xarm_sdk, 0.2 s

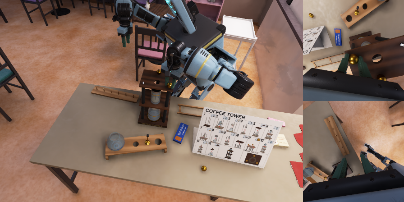R 446 -199 389, -1 -1 -100, -82 -58 1, 42. L 407 247 363, 1 0 -100, 35 -94 1, 28. Base. Camera 881 766 993, -38 -55 -74, -85 52 5
right.set_servo_cartesian([445.7, -199.4, 388.8, 179.3, 0.0, -54.7])
right.set_gripper_position(324)
left.set_servo_cartesian([407.3, 247.3, 362.6, 179.5, -0.7, 20.7])
left.set_gripper_position(218)
base.move(0.0, 0.0, 0.0)

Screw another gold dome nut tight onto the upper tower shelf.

right.set_servo_cartesian([445.8, -199.2, 388.6, 179.3, 0.0, -54.7])
left.set_servo_cartesian([407.5, 247.2, 362.6, 179.8, -0.3, -6.3])
left.set_gripper_position(181)
base.move(0.1, -0.1, 0.0)
